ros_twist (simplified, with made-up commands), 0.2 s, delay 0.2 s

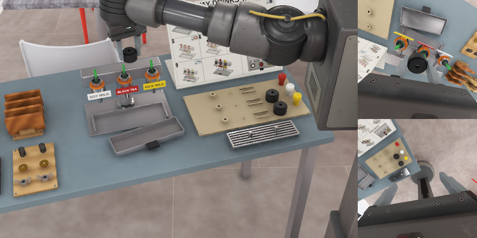R 457 -7 448, 0 0 -100, 0 -100 0, 110. L 427 646 261, 0 -1 -100, -41 91 -1, 45. Base. Camera -840 465 1131, 74 2 -67, 0 -100 -3

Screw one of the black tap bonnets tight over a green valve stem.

right_twist: {linear: {x: 0.000, y: 0.000, z: 0.000}, angular: {x: 0.00, y: 0.00, z: 0.00}}
right_gripper: {position: 0.110}
left_twist: {linear: {x: -0.056, y: 0.200, z: -0.005}, angular: {x: 0.00, y: 0.00, z: 0.64}}
left_gripper: {position: 0.035}
cmd_vel: {linear: {x: 0.000, y: 0.000}, angular: {z: 0.00}}
